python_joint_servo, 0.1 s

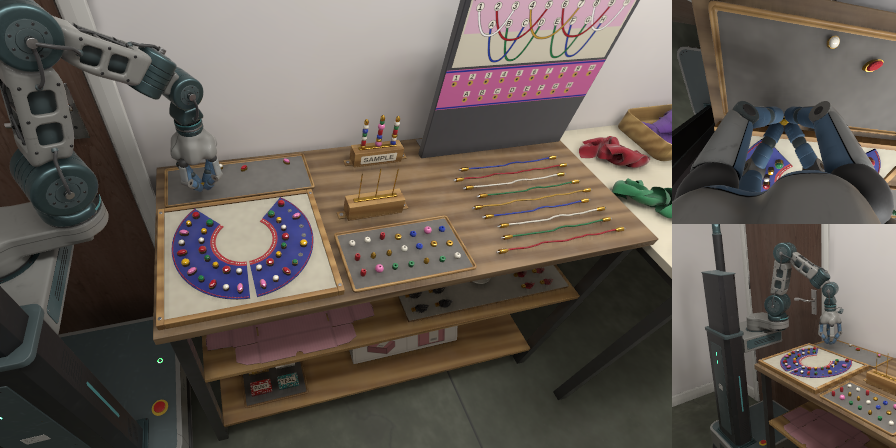R joints 82 -22 4 131 0 45 67, 221 -410 53, 0 0 -100, -61 -79 0, 10, tips 0 -14 157, 14 0 158, 0 14 158, -14 0 158. Torso joints 541. Base. Camera -612 -480 787, 63 -23 -74, -26 -96 7
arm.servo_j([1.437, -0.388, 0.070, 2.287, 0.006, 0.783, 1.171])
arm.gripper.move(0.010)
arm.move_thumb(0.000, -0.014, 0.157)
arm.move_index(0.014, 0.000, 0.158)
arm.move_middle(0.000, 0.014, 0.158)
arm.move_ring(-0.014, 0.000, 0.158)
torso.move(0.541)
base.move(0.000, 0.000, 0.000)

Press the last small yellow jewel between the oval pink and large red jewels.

arm.servo_j([1.496, -0.360, 0.129, 2.170, -0.006, 0.845, 1.023])
arm.gripper.move(0.000)
arm.move_thumb(0.000, -0.012, 0.156)
arm.move_index(0.012, 0.000, 0.156)
arm.move_middle(0.000, 0.012, 0.156)
arm.move_ring(-0.012, 0.000, 0.156)
